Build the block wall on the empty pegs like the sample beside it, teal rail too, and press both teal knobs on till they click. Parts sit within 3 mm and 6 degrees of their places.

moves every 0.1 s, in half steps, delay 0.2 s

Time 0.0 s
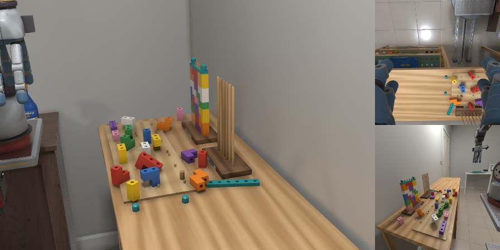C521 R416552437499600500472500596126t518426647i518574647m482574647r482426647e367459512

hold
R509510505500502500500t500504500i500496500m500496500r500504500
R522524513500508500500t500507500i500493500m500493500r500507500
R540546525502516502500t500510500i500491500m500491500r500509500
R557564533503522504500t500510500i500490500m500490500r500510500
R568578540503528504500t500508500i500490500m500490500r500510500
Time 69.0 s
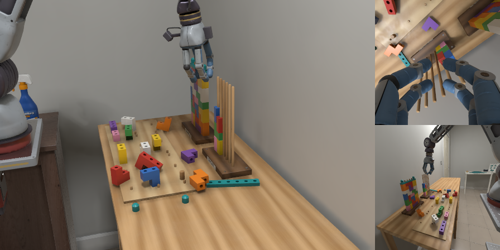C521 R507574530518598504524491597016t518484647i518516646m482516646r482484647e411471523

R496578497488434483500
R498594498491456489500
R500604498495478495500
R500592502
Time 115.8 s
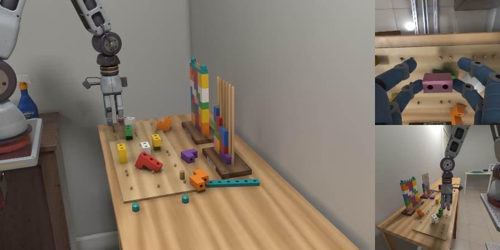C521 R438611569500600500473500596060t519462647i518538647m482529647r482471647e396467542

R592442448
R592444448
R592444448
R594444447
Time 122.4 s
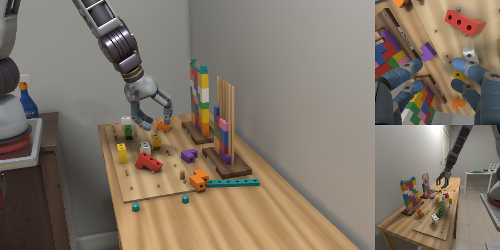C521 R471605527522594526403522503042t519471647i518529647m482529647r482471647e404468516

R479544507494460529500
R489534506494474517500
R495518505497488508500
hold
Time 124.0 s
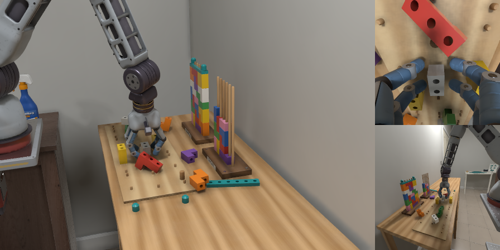C521 R463627531494597525404500473036t519474647i518526647m482526647r482474647e426481517

Rm500490500r500510500
hold
Rm500491500r500509500
hold
Rm500493499r500507499
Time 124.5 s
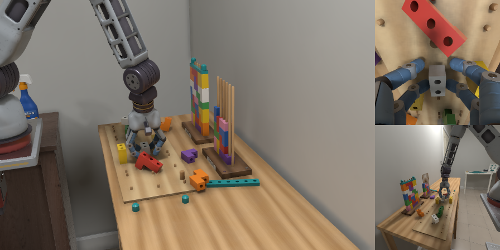C521 R463627531494597525404500473036t519474647i518526647m482518647r482482647e426481517

Rm500490498r500511498
Rm500488497r500513497
Rm500486495r500515495
Rr500516494
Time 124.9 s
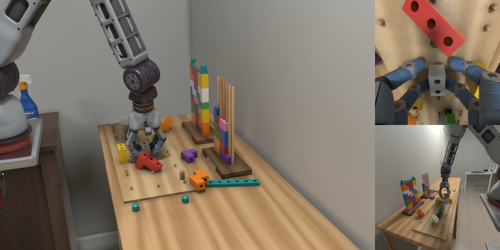C521 R463627531494597525404501473036t519474647i518526647m482517648r482483648e426481517

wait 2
R500478500
R502454502
R512430502501510496500
R523426503503524492500
R525432503506544485500
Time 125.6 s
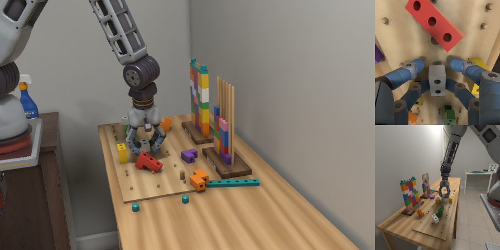C521 R464621531494597525404501473036t519474647i518526647m482517648r482483648e420477518

R525448503508558481500
R523460503508566481500
R523462503506568481500
R525462505503570479500
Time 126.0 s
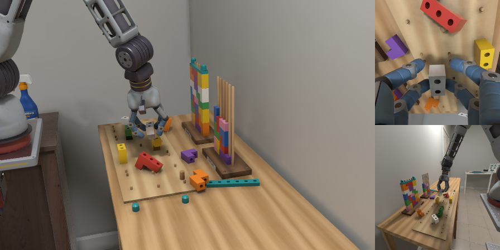C521 R469609532513595527401512505036t519474647i518526647m482517648r482483648e408470518

R529460506501568478500
R536456509494564472500
R542450511488562469500
R542450513488562471500
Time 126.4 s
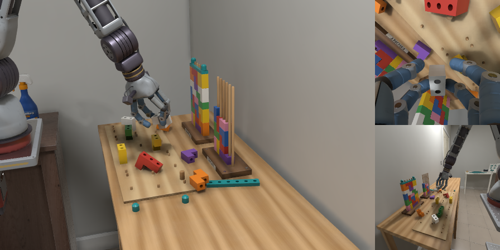C521 R475601532537591517417525550036t519474647i518526647m482517648r482483648e398465522

R542454511493564475500
R536462509501568478500
R531468508508568483500
R529474508512568486500
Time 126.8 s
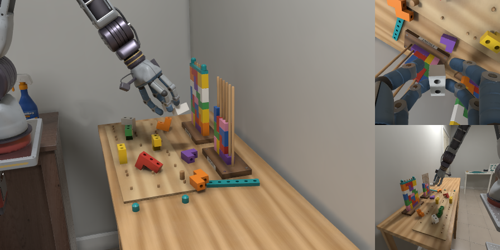C521 R485592534556583490451542577036t519474647i518526647m482517648r482483648e394464529

R529474508515568488500
R527476509517568490500
R527474507519568489500
R529476506521568491500
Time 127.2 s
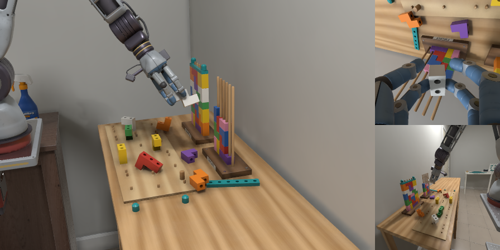C521 R490586535554579470497537593036t519474647i518526647m482517648r482483648e398466534

R529474506521568493500
R529476504524568495500
R529474504524566497500
R529474502526566499500
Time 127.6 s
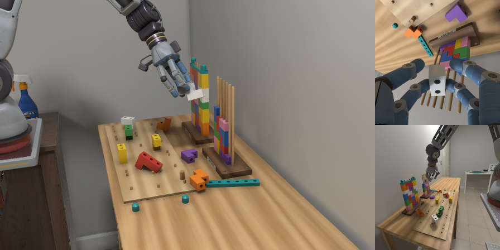C521 R496580536539582458548521585036t519474647i518526647m482517648r482483648e403469537

R531472504528564500500
R533470504532564500500
R535468504533562502500
R539464503533558502500
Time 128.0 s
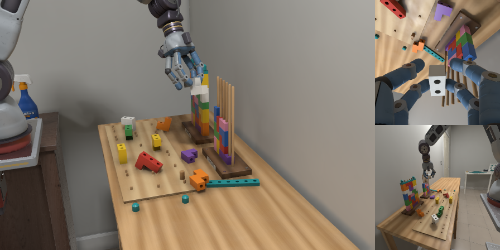C521 R502575536520590461581507558036t519474647i518526647m482517648r482483648e410472536

R547458504529550502500
R563442504518530502500
R574436509508512501500
R564460508
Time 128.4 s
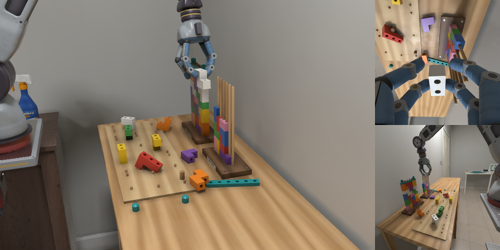C521 R511566538508596474596500528036t519474647i518526647m482517648r482483648e419476534

R541494507
R520510501
hold
R500500500
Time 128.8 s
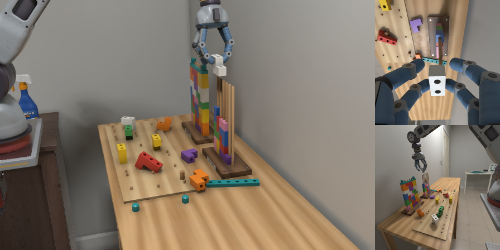C521 R521562539507597475596500527036t519474647i518526647m482517648r482483648e426482535

hold
hold
R500506502500500498500
R501512504
R501516504498500498500
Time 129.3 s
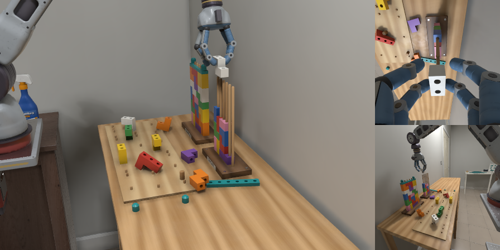C521 R521562539508597475596500527036t519474647i518526647m482517648r482483648e425481535

R500514502
R500514500
R502514498
R502522500
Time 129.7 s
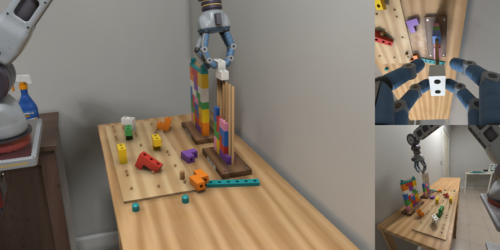C521 R521565539509596474596499527036t519474647i518526647m482517648r482483648e426482536

R500528500
R500532500
R500536498
R502554500
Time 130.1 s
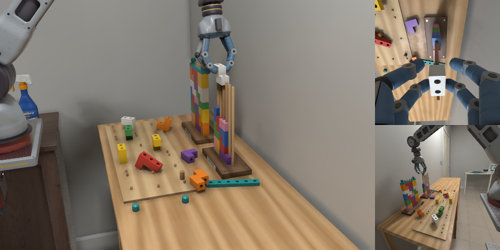C521 R521570539508596474596499527036t519474647i518526647m482517648r482483648e427483536

R500574500
R500586500
R500582498
R500564500
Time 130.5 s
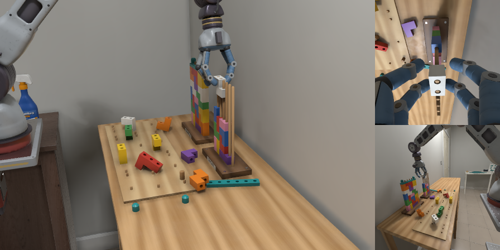C521 R521584539508596474596499527036t519474647i518526647m482517648r482483648e431486537

R500542500
R502522500
R502514500
hold
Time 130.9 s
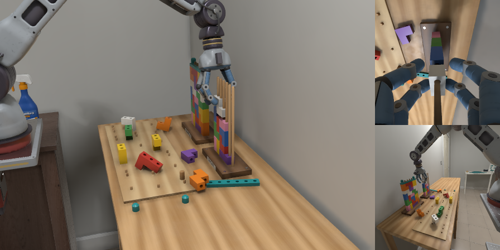C521 R521593539509596474596499527036t519474647i518526647m482517648r482483648e434489537

R500502500
hold
hold
Rm500510500r500490500
Rm500509499r500491499
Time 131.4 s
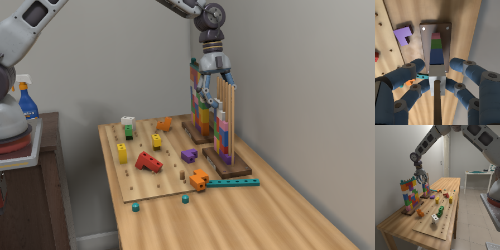C521 R521595539509596474596499527036t519474647i518526647m482517648r482483648e434490537

Rm500509499
Rr500495500
Rm500501500r500499500
Rm500499500r500501500
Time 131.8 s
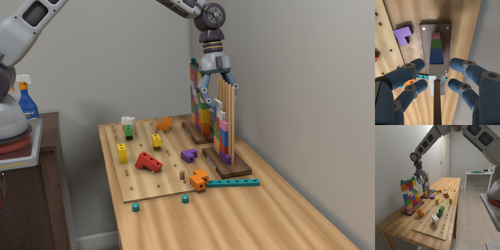C521 R521595539509596474596499528036t519474647i518526647m482526647r482474647e434490537

hold
hold
Rm500499500
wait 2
R500476500t500498500i500503500m500504500r500496499
R500450500t500497500
R498416502
R493400507502500500500
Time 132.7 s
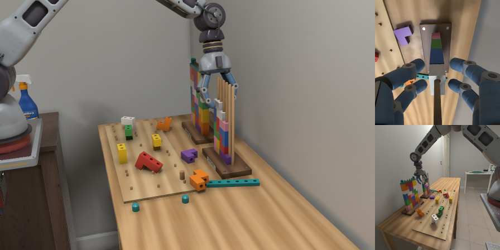C521 R521592539509596474596499528039t519473647i518527647m482526647r482473647e433488537

R481396521510504497500
R468412534520510495500
R455450544535520493500
R452486547551530491500
